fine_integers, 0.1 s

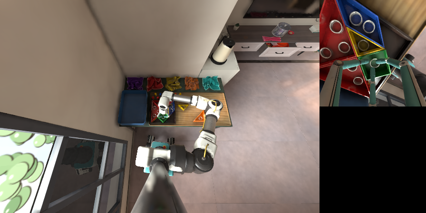R 388 5 768, -6 -1 -100, -99 -11 6, 23, tips 0 -20 197, 15 8 197, -15 8 197. Base. Camera 77 1 1830, 36 4 -93, 11 -99 0
38783,468,76799,23028,-20682,-508,2313,0,-1994,19746,1482,843,19681,-1468,838,19679,0,0,0

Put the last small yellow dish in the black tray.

38768,471,76907,23029,-20681,-510,4214,0,-2512,19938,2064,1225,19939,-2051,1221,19938,8,-17,3
